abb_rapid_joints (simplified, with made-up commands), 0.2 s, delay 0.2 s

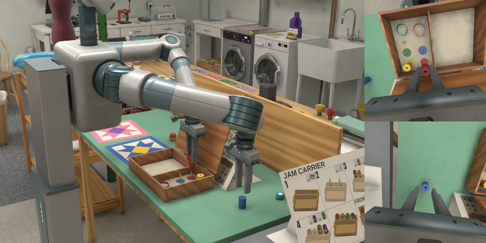R joints 84 62 -112 114 -105 67 -124, 499 -370 90, 0 0 -100, 0 100 0, 43. L joints 93 1 -120 106 84 -61 106, 454 -67 102, 0 1 -100, 0 100 1, 29. Torso joints 807. Base. Camera -478 -1597 913, 47 81 -34, 86 -50 0
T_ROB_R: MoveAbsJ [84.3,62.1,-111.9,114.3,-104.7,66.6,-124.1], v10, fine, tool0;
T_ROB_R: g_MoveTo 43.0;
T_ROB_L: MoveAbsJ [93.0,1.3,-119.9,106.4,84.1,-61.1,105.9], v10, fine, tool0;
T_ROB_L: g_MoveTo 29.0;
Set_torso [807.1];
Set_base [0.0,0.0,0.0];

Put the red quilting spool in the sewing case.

T_ROB_R: MoveAbsJ [84.3,62.1,-111.9,114.2,-104.7,66.6,-124.1], v10, fine, tool0;
T_ROB_L: MoveAbsJ [91.8,1.1,-120.8,106.0,82.4,-60.4,106.5], v30, fine, tool0;
T_ROB_L: g_MoveTo 23.3;
Set_base [-0.1,0.0,0.0];
